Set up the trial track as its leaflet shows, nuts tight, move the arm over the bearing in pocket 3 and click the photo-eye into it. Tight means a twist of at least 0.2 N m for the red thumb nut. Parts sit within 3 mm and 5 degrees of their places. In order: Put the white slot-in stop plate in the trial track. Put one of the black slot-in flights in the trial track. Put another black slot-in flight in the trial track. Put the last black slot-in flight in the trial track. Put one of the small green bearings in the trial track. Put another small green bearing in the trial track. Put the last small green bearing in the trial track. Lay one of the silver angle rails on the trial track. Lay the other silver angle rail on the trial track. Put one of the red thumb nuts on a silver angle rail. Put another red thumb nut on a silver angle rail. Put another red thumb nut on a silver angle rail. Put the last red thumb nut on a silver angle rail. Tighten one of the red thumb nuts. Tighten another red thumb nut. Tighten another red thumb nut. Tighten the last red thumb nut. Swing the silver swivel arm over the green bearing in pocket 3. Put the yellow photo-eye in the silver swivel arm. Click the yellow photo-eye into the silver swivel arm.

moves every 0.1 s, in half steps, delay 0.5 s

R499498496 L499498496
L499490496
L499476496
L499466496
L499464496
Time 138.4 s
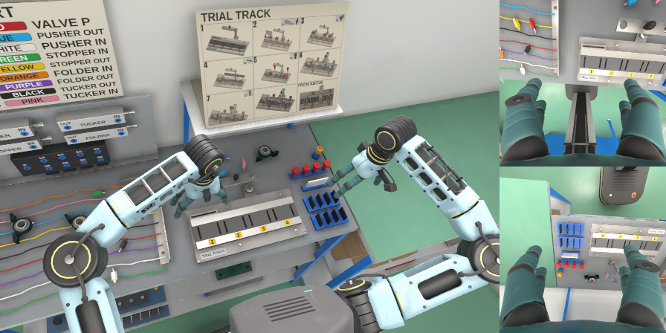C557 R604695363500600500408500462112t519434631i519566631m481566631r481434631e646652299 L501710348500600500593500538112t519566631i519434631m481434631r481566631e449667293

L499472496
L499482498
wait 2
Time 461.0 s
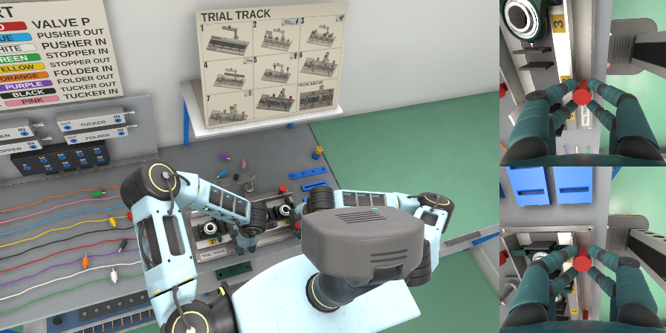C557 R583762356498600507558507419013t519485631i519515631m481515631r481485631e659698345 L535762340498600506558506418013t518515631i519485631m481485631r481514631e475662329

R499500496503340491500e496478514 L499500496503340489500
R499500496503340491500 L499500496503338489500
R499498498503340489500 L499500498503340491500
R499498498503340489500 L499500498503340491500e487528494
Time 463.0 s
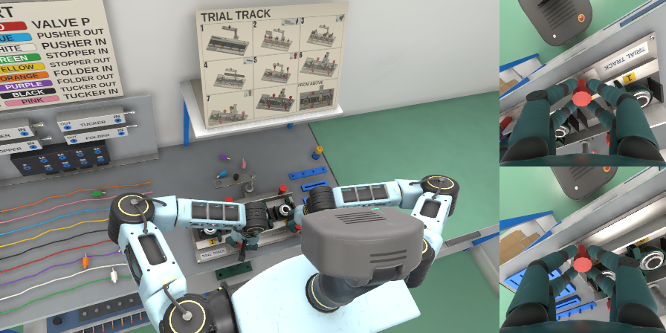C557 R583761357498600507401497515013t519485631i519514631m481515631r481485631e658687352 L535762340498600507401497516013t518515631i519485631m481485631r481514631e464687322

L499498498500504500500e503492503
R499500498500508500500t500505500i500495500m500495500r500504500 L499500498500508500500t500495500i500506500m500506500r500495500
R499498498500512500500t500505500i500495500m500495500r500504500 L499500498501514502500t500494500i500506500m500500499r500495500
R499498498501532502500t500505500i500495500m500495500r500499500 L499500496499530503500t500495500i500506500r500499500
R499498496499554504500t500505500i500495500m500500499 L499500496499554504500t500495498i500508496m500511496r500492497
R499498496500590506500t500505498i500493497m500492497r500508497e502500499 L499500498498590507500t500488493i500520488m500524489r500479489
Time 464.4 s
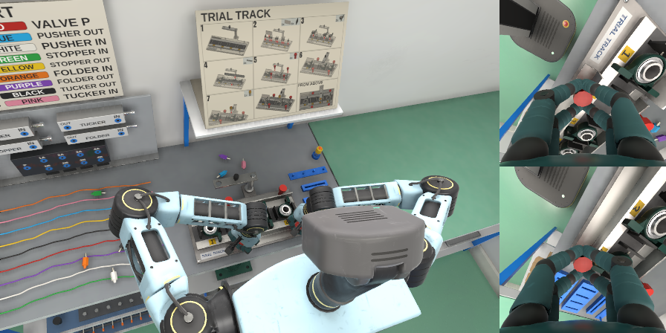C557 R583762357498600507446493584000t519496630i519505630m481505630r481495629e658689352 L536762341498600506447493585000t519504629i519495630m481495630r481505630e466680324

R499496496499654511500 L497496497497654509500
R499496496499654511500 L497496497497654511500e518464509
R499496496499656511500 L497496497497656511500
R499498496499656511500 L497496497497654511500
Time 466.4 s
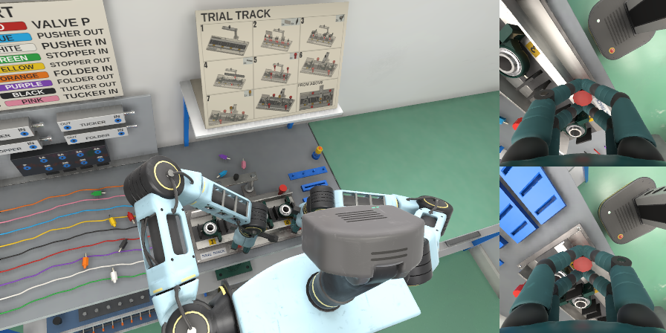C557 R583762357498600506455505411000t519496630i519505630m481505630r481495629e659702343 L535762341498600507454505411000t519504629i519494630m481496630r481505630e479658330

hold
hold
hold
R499496496502494499500t500522485i500467474m500467474r500531476 L496496495500494500500t499480487i500534474m500532475r500468476
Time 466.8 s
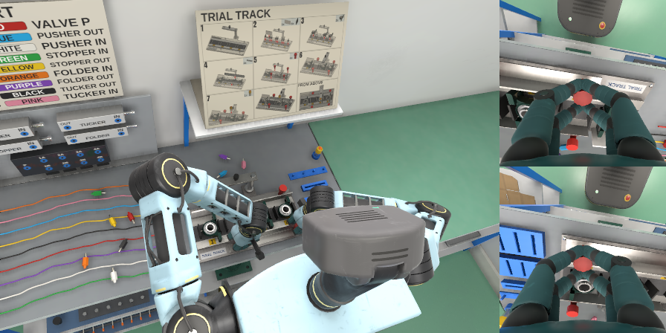C557 R583762357498600506406500466000t519496630i519505630m481505630r481495629e659705341 L536762341498600507405500467000t519504629i519494630m481496630r481505630e481655330

R499496496502482499500t500510493i500482488m500482488r500517490 L496496495500482500500t499491495i500519488m500518489r500482489
R497496497503442497500t500495500i500501499m500502499r500498500 L496496495501440497500t500505501i500499498m500498499r500502499
R497496497503398495500t499490501i500509501m500510501r500491502 L496498495503396495500t500511502i500491500m500490501r500509501
R497496497503364491500m500509501 L499498496504362492500i500492501
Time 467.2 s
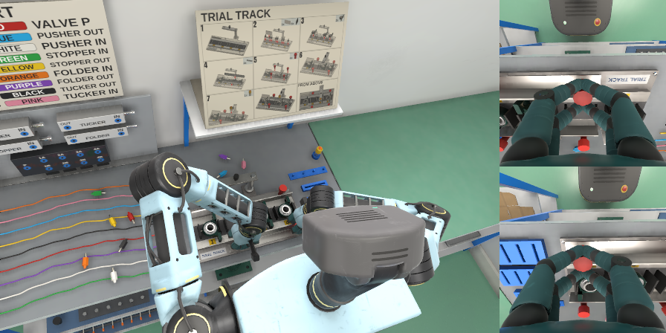C557 R583762357498600506405500470000t519496630i519505630m481505630r481495629e659705341 L536762341498600507404500471000t519504629i519494630m481496630r481505630e481655330

R499498496503348491500t499494501i500509501m500508501r500493501 L499498498505346490500i500492501m500493501r500508502e489516499
R501500497503342489500i500505501m500503501 L500498500505342490500i500494502m500495501r500504501
R502500499503340489500i500502500m500501500 L499500498504340488500i500496501m500498500
R499498498503340489500e499478517 L499500498504340488500i500499500m500501500
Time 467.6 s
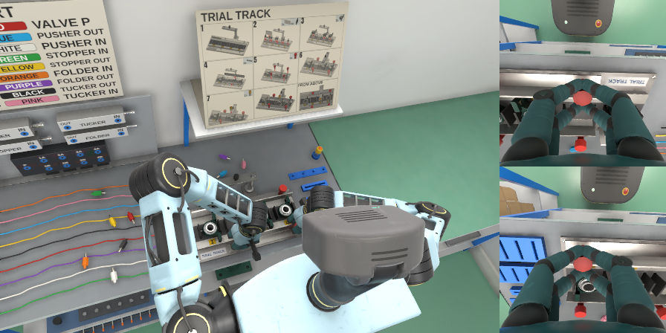C557 R583762357498600507411501454000t519493630i519506629m481506630r481493630e659704341 L535762341498600506410501456000t519507629i519493630m481493630r481506629e480656330

R499498496503340489500i500499500 L499498496504340488500i500501500m500501500
R499498496503340491500 L499498496505340490500
R499500498503340491500r500501500 L499498496505340490500
R499500498503340491500 L499500498505338490500e484524497
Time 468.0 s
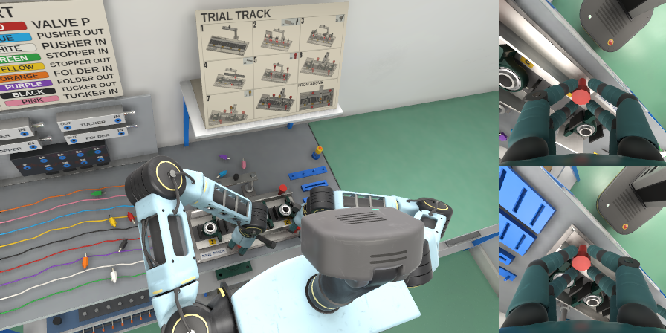C557 R583762357498600507474506404014t518485631i519515631m481515631r481485631e659701344 L535762341497600506473505404014t519515631i519485631m481485631r481515631e478659329

R499498498503340489500 L499500498504338488500
R499498498503340489500 L499500498504340488500
R499498498503340489500 L497500499504340488500
R499498496503340491500 L499500496503340489500e485528494
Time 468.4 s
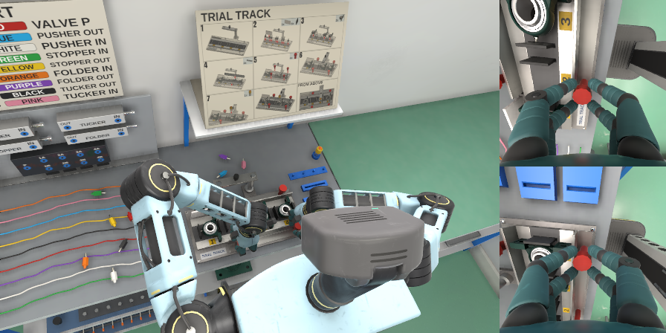C557 R583761357498600507567506426013t518485631i519514631m481515631r481485631e659698346 L535762340498600507566507425014t519515631i519485631m481485631r481515631e475663329

R499498496503340491500 L499498498503340489500
R499498498503340491500e496478514 L499498498503340491500
R499498498503340489500 L499498498503340491500
R499498498503340489500 L499500498503340491500
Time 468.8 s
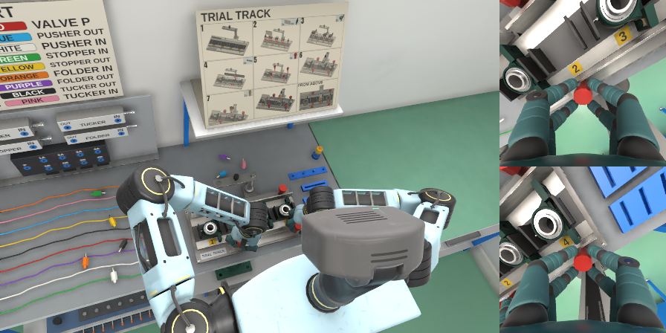C557 R583761357498600507600501506013t518485631i519514631m481515631r481486631e659695348 L535762340498600507600502505014t519515631i519485631m481485631r481515631e472667328

R499498498503340489500 L499500496505340490500
R499500498503340489500 L499500498505340490500e486536490
R499500498503340489500 L499500496505340490500
R499500498501340489500 L499500498504340488500
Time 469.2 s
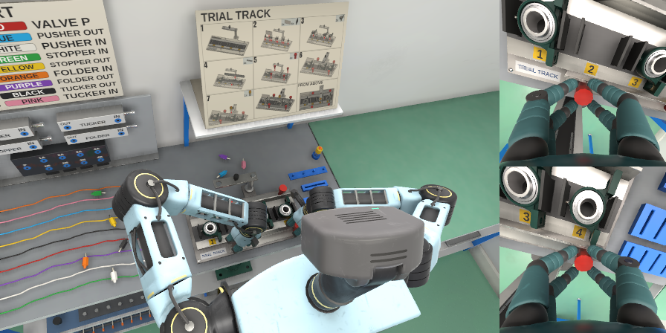C557 R583761356498600507567496574013t518485631i519514631m481515631r481486631e659692349 L535762340498600506568497573014t519515631i519485631m481485631r481515631e469672327

R499498498501340489500 L497500499504340488500e487538485
R497498499503340491500 L497500499503340489500
R499498498503348491500 L499500498503348489500
R499500496502388493500 L499500496502388493500e492524490
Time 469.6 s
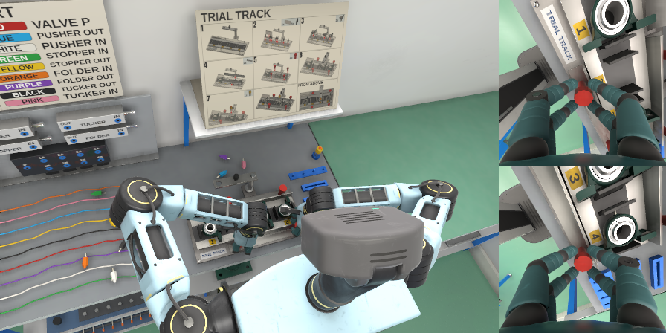C557 R583762356498600507485493599013t518485631i519514631m481515631r481486631e658690351 L535762340498600507486493599014t519515631i519485631m481485631r481515631e467678325

R499498498501436496500 L499500496503436495500
hold
hold
L499498498500498500500
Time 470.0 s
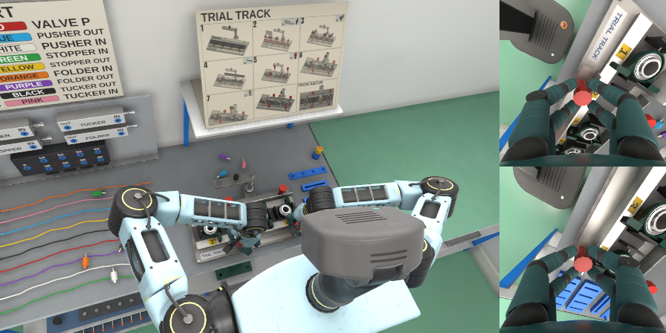C557 R583762357498600507409495541013t518485631i519514631m481515631r481486631e658688352 L535762341498600506409495542014t519515631i519485631m481485631r481515631e465684323

hold
hold
R499500498500502500500t500504500i500495500m500495500r500504500 L499500498500502500500t500495500i500506500m500505500r500495500
R499500498500504500500 L499500498500504500500
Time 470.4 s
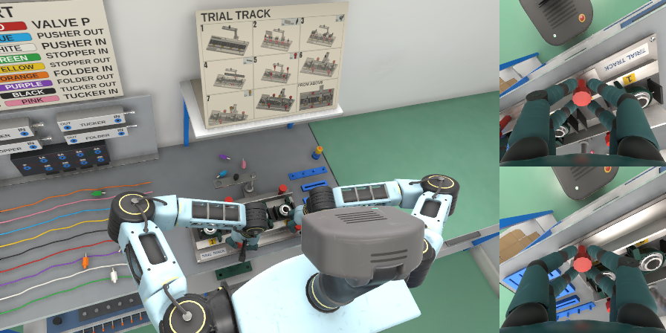C557 R583761357498600507401497515013t518485631i519514631m481515631r481486631e658687352 L535762340498600507401497516014t519515631i519485631m481485631r481515631e464686322

R499498496500508500500t500504500i500495500r500505500 L499500498500508500500t500495500i500506500m500505500r500495500
R499498496500514500500t500504500i500495500m500495500r500505500 L499498498501514502500t500495500i500506500m500501500r500495500
R499498496501530502500t500504500i500495500m500495500r500501500 L499498496499532503500t500495500i500506500r500495500
R499500498499554503500t500505500i500495500m500500499r500499500 L499498496499554504500t500495500r500494500
R499500498499588504500t500505500m500501500 L499500496497588505500t500495498i500510495m500510496r500491496
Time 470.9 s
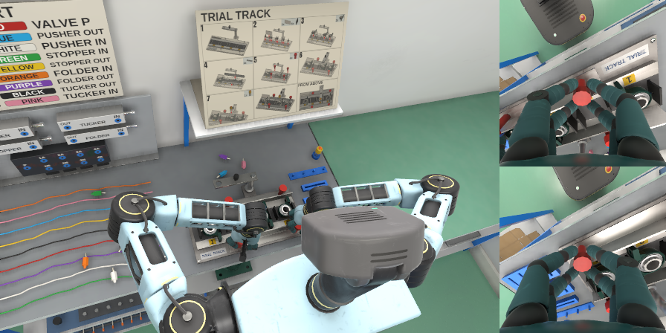C557 R583762357498600506401497515007t518488631i519511631m481511631r481488631e658687352 L535762341498600507401497516006t519511631i519489631m481488631r481512631e464686322

R499500496498620507500t500505498i500491496m500490496r500510496 L499500496498620507500t500486492i500524485m500525487r500477486
R499498498499640509500t500515491i500477485m500473485r500526486 L499500496497640509500t499481487i500532477m500532479r500469478e511464513
R499498498499650511500t500525483i500464472m500461472r500538473 L499498496497650511500t499480486i500534474m500533477r500468476
R499498496499652511500t500527482i500463469m500461469r500538470e503508495 L497498497497654511500t499477484i500537470m500535473r500465472
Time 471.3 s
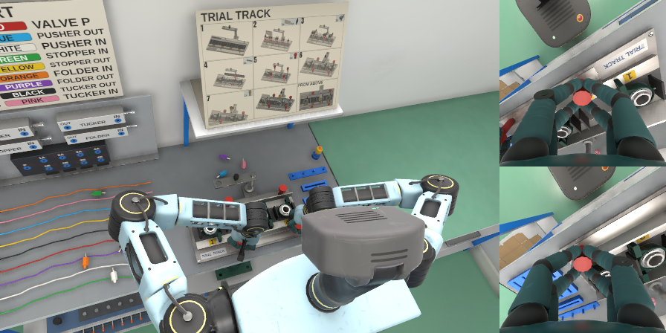C557 R583761357498600507404496529000t518492631i519507631m481509632r481489631e658687352 L535762341498600507405496530000t519506631i519492632m481489632r481508632e465685323

R499496496499654511500t500525483r500536472 L496496495497654509500t500476484i500538468m500536472r500464471
R499496496497654511500t500525483m500463470 L497496497497654509500m500535472e516462511
R499496496497654511500 L497496497497654511500
R499496496497654509500 L497496497497654511500t499476484
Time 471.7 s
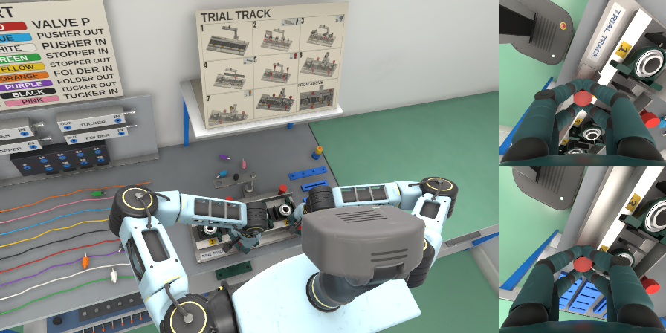C557 R583762357498600506455493589000t519494630i519504630m481505630r481495629e658690351 L535762341498600507457493590000t519504629i519495631m481495629r481505630e466680324

R499496496499656509500 L496496495497654511500
R499496496499656509500 L497498497497654511500e518464509
R499496496499654511500 L497498497497654511500
R499496496499654511500 L497498497497654511500
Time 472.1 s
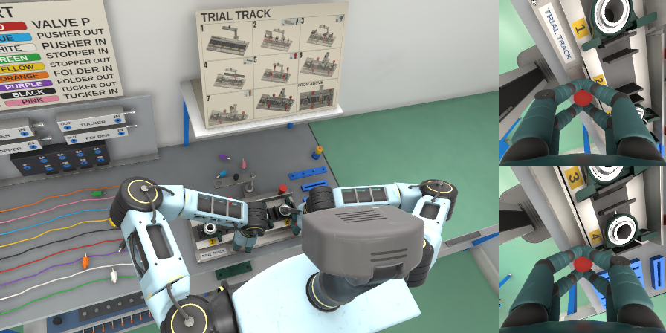C557 R583762357498600506528494596000t519495630i519504630m481505630r481496629e659691350 L536762341498600506530494595000t519504629i519495631m481495629r481505630e468674326

R499496496499654511500 L497496497497654511500
R499496496499654511500 L497496497497654511500
R499496496499654509500 L497496497497654509500e518468504
R499496496499654509500e500512494 L497496497497654509500
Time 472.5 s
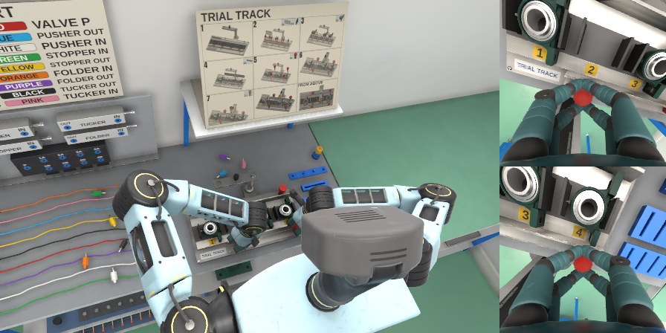C557 R583762357498600506591499541000t519495630i519504630m481505630r481496629e659694349 L535762341498600506591499540000t519504629i519495631m481495629r481505630e471669328

R499496496499654509500 L496496495497654509500
R499496496499654509500 L496496495497656509500
R499496496499656511500 L496496495497656509500
R499496496499656511500 L497496497497654509500
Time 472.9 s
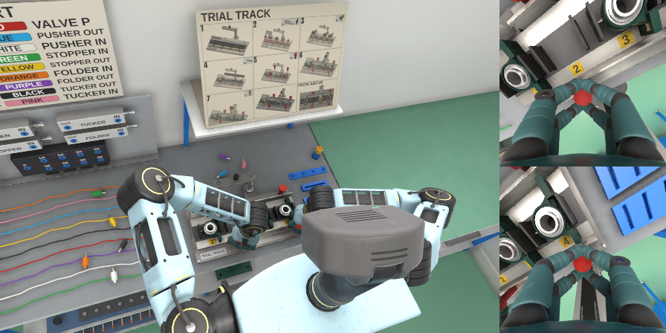C557 R583762357498600506591505459000t519495630i519504630m481505630r481495630e659697347 L535762341497600506590505458000t519504629i519495631m481495629r481505630e474665329

R499496496499654509500 L497496497497654509500
R499496496497654509500r500535471 L497498497497654511500e518478503
R497496497497654509500 L497496497497654511500
R497496497497654511500 L497496497499654511500
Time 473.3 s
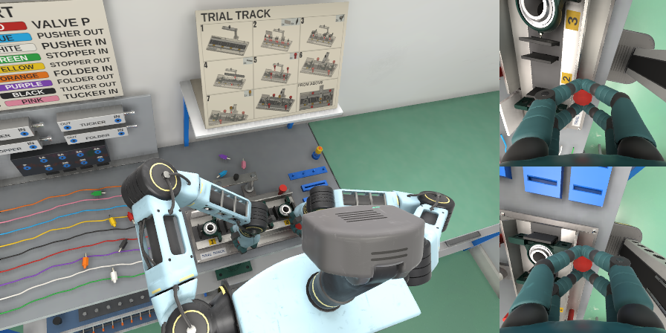C557 R583762357498600506528507404000t519495630i519504630m481505630r481495630e659699345 L535762341498600506527506404000t519504629i519495631m481495629r481505630e476660329

R497496497499646511500e500516487 L496496495497646509500
R497496497501608508500 L497496497498608507500
L497496497499562504500
R497496497501526502500
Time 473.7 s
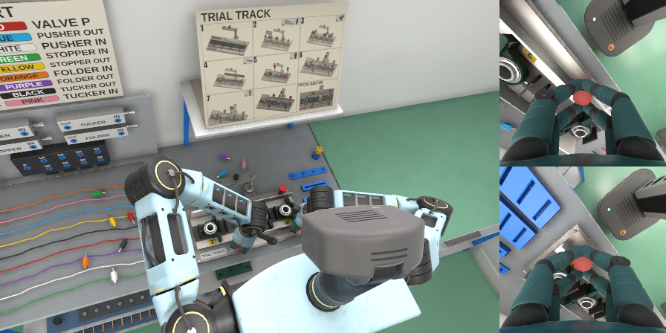C557 R583762357498600506446504416000t519495630i519504630m481505630r481495630e659702343 L535762341498600506445504417000t519504629i519495631m481495629r481505630e479657330

hold
hold
hold
hold
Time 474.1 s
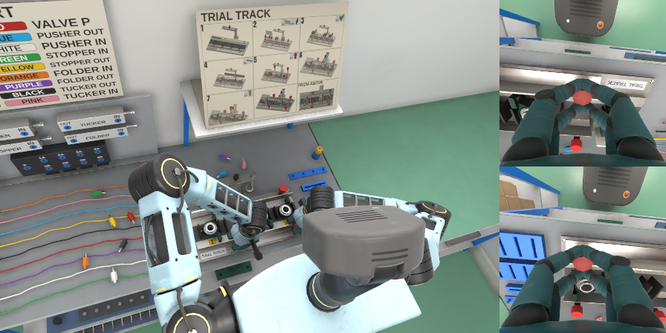C557 R583762357498600506405500468000t519495630i519504630m481505630r481495630e659705341 L535762341498600506405500469000t519504629i519495631m481495629r481505630e480655330

R499496496502494499500t500522486i500467474m500466474r500532475 L499496496502494499500t500479486i500535472m500532476r500467474
R499496496502482499500t500511494i500482488m500481488r500518489 L499496496502482499500t500491494i500520487m500517489r500482488
R497496497503442497500t500496500i500502499m500502499r500498499 L496496495503440497500t499505501i500499498m500498500r500502499e500500500
R497496497503398495500t500491501i500510501m500509501r500491501 L496498495504396494500t499510502i500491500m500491501r500510501
R499496496504364492500i500510501m500509501 L499498496504362492500i500491501m500492501
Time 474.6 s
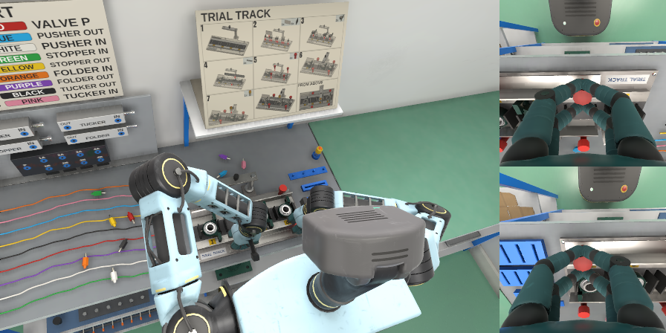C557 R583762357498600506405500470000t519495630i519504630m481505630r481495630e659705341 L535762341498600506404500471000t519504629i519495631m481495629r481505630e480655330

R499496496503348491500i500510501m500509501r500493501 L499498498505348490500i500491501m500493501r500509501
R499500498503342489500i500505501m500504501 L500498500504342488500i500492502m500496501r500504501
R500500500503340489500i500502500m500501500r500499500 L499500498504340488500i500497500r500501500e482518497
R499500498503340489500 L499500498504340488500m500500501
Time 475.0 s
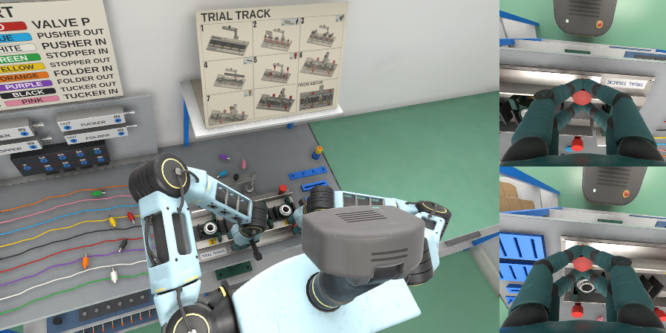C557 R583762357498600507415502447000t519490630i519506630m481507630r481491630e659704342 L535762340498600506415501448000t519509630i519493630m481491630r481507630e480656330

R499498496503340491500i500499500 L499498498504340488500i500501500m500501500
R499498496503340491500 L499498496504340488500i500501500
R499498498503340491500 L499498496503340489500e482526496
R499498498504340488500e499480515 L499500498503340489500i500501500
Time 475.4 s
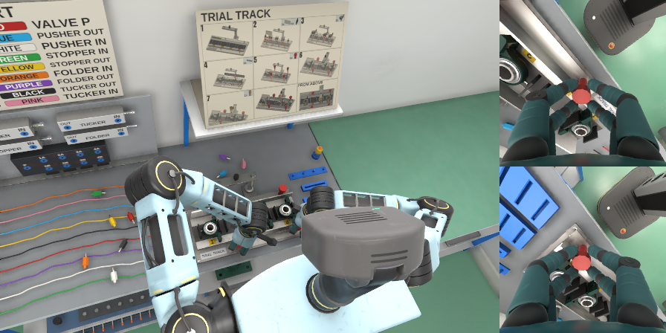C557 R583762357498600506485506401014t519485631i519515631m481515631r481485631e659700344 L535762340498600507484506402014t518514631i519484631m481485631r481515631e478659330

R499498498503340491500 L497500499503340491500
R499498498503340491500 L499500498505340490500
R501498497503340489500 L499500496505340490500
R499498498503340491500 L499500496505340490500e481528494
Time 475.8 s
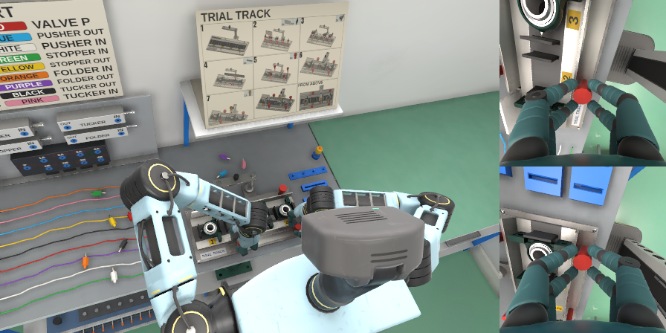C557 R582762357498600506575506434013t519485631i519514631m481515631r481485631e659698346 L535762340498600506574506433013t518514631i519485631m481485631r481515631e475662329

R499498498503340491500 L499498496504338488500
R499500498503340491500 L499498498503338489500
R499500498503340489500 L499498498503340489500e485528492
R499498498503340489500e494480515 L499500498503340491500
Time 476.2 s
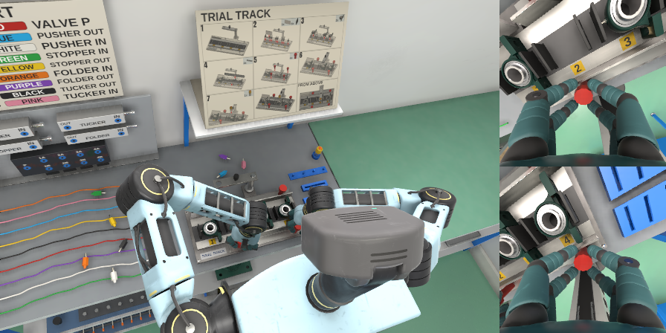C557 R583761357498600507599501517013t519485631i519514631m481515631r481485631e659695348 L535762340498600507599501515013t518514631i519485631m481485631r481515631e472667328

R499498496503340489500 L499500498503340491500
R499498496503338489500 L499500498505340490500
R499498498503340491500 L499500498504340488500
R499498498503340491500 L499500496504340488500
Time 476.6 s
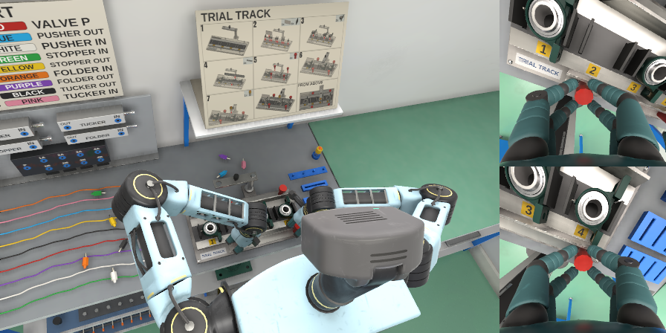C557 R583762357498600507549495587013t519485631i519514631m481515631r481485631e659693349 L535762340498600506550495586012t518514631i519486631m481485631r481515631e469672327

R499500498503340489500 L497500497503340489500e487540485
R499500498503340489500 L497500499503340489500
R499500498503348489500 L499500498503348491500
R499498498501388491500 L499500498502388493500
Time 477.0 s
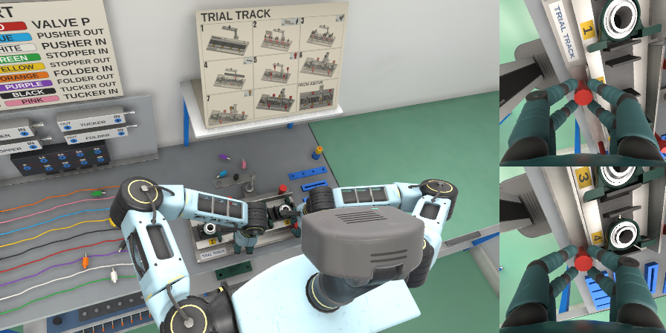C557 R583761356498600507474493596013t519485631i519514631m481515631r481485631e658690351 L535762341498600507475493597012t518514631i519485631m481485631r481515631e467677325

R499498498501436496500
L499498498501474497500
hold
hold
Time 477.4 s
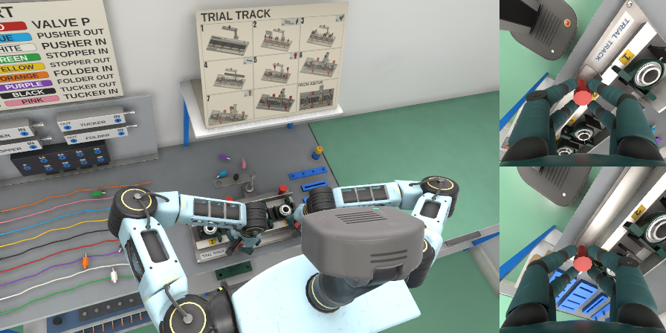C557 R583762357498600507405496532013t519485631i519514631m481515631r481485631e658688352 L535762340498600506406496533012t518514631i519486631m481485631r481515631e465684323

hold
hold
R499498498500502500500t500504500i500495500m500495500r500505500 L499500498500502500500t500496500i500505500m500505500r500496500
R499498498500504500500 L499500498500504500500
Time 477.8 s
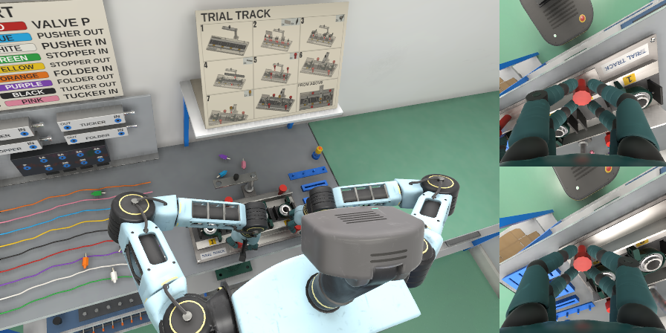C557 R583761356498600507401497514013t519485631i519514631m481515631r481485631e658687352 L535762341498600506401497515012t518514631i519486631m481485631r481515631e464686322

R499498498500508500500t500504500i500495500m500495500r500505500 L499500498500508500500t500495500i500505500m500505500r500496500
R499500496500514500500t500504500i500495500m500495500r500505500 L499500496501514502500t500495500i500505500m500501500r500496500
R499500496501530502500t500504500i500495500m500499500r500505500 L499500496501530502500t500495500i500505500r500496500e504488505
R499500496499554504500t500504500i500495500r500506500 L499498496499554504500t500495500i500505500r500496500
R499500496500588506500t500504500m500501499 L499498498498590507500t500499500i500502499m500503499r500499500
R499500496498620507500t500510495i500484492m500482492r500517491 L499498498496620508500t500490495i500517491m500518492r500484492
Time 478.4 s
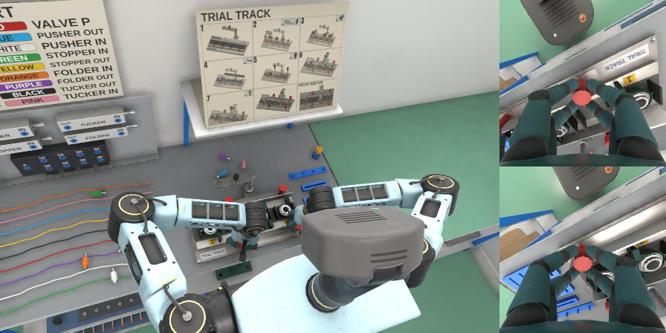C557 R583761357498600506401497515006t519489631i519510631m481511631r481489631e658687352 L535762341498600506401497517005t518511631i519489631m481489631r481512631e464686322

R497498497497640509500t499520488i500470479m500467480r500530479e499510498 L499500496497640509500t500481487i500531478m500532480r500470480e512462511
R497498497497650509500t499526482i500461468m500460470r500538468 L499498496497648509500t500475482i500538469m500538470r500463470
R497498497497654509500 L497498497497652509500t500475483i500538469r500464472
R499498496499654509500 L497496497497654509500m500535472
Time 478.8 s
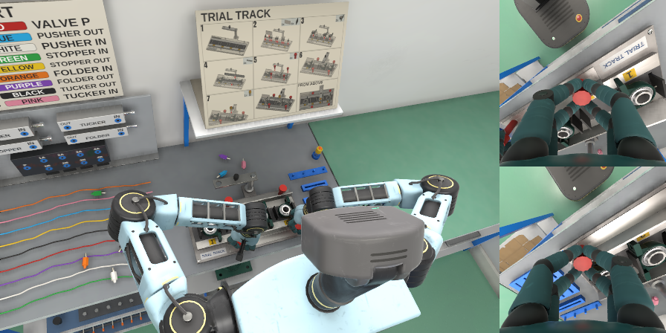C557 R583761357498600507409495541000t519493631i519506632m481511631r481493632e658688352 L535762341498600507409495542000t518506631i519492632m481490631r481509631e465684323

R497496497499654511500i500463469r500536470 L497496497497654511500e515458512
R499496496499654511500 L497496497497654511500
R499496496499654511500 L497496497497654511500r500465472
R499498496499654511500 L497496497497654509500
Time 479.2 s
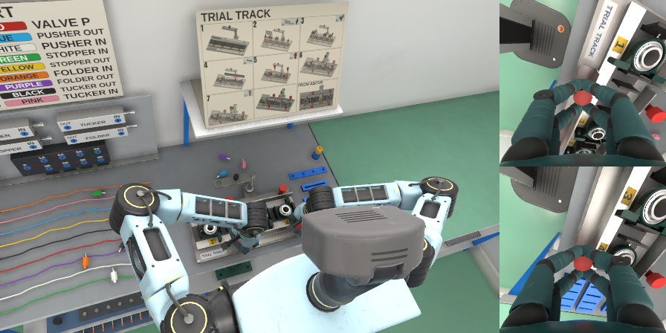C557 R583762357498600506465494594000t519495630i519505631m481505630r481496630e658690351 L536762341498600506466493594000t519504629i519494630m481496629r481505629e467678325

R499498496499654511500 L497496497497656509500
R499496496499654511500 L497496497497656509500e517466507
R499496496497654511500 L497496497497654511500
R499496496499654511500 L499496496499654511500
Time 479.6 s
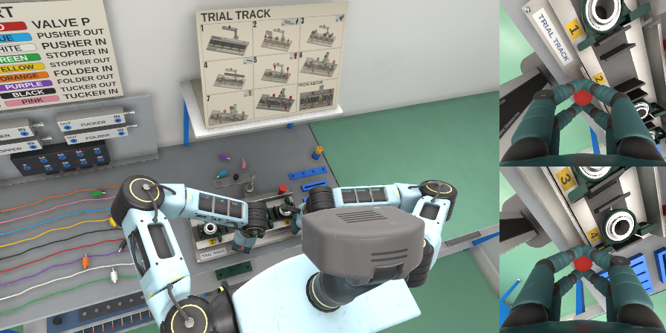C557 R583762357498600506548495588000t519495630i519505631m481505630r481496630e658692350 L535762341498600506549496587000t519504629i519494630m481496629r481505629e469672327

R499496496499656511500e502510493 L499496496499654511500
R499496496499656509500 L499496496497654509500
R499496496499654509500 L499496496497654509500
R499496496499654509500 L499496496497654509500e520470504
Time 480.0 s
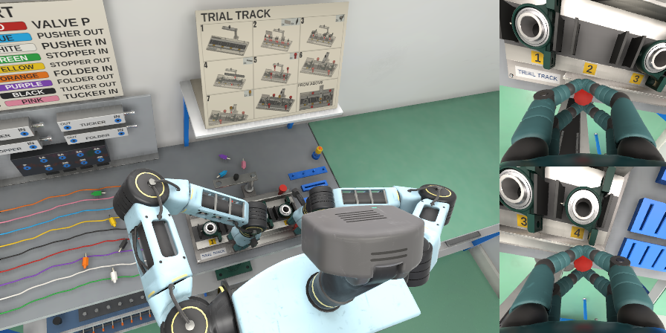C557 R583762357498600506595500532000t519495630i519505631m481505630r481496630e659695348 L535762341498600506595500530000t519504629i519494630m481496629r481505629e472667328

R499496496499654509500 L498496494497654509500
R499496496499654509500 L498496494497656509500
R499496496499654509500 L498496494497656509500
R499496496499654509500 L496496495497654511500
